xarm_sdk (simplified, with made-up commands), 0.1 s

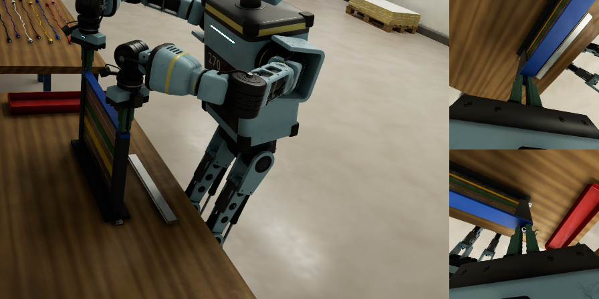R 498 -214 326, -1 0 -100, 59 -81 -1, 9. L 498 221 324, 0 0 -100, -93 -36 0, 9. Base. Camera 889 1297 946, -49 -72 -49, -87 46 20
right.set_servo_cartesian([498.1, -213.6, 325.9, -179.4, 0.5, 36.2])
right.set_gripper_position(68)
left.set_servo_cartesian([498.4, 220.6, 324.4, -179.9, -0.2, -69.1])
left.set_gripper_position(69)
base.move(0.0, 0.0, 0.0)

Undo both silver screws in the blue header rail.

right.set_servo_cartesian([499.2, -212.8, 325.9, -179.6, -0.2, 64.2])
right.set_gripper_position(46)
left.set_servo_cartesian([497.4, 220.9, 324.3, -180.6, -0.2, -41.6])
left.set_gripper_position(46)
base.move(-0.2, -0.1, 0.0)
